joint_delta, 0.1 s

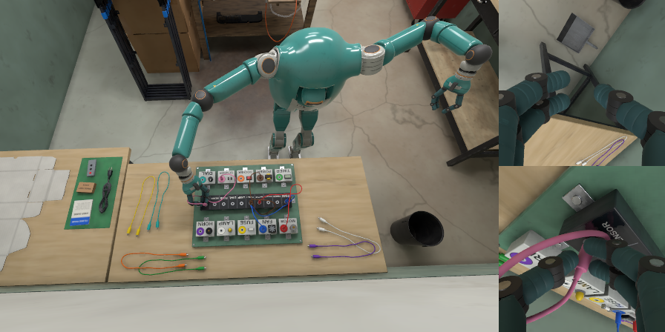R joints 67 80 -46 53 111 -63 -161, 621 -547 889, 46 25 -85, -75 63 -22, 6, tips 0 -12 144, 12 10 146, -12 13 146. L joints 125 147 -87 119 106 -90 -149, 277 542 1063, 34 -1 -94, 81 51 28, 21, tips 0 19 146, 12 -18 147, -12 -18 147. Torso joints 432. Base. Camera 885 -334 1951, -38 1 -93, 4 100 -1

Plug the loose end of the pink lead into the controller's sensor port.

R508507503505497490507512t500493502i500506501m500503500 L500500500500500500500501t500500500i500500500m500500501 B500500500
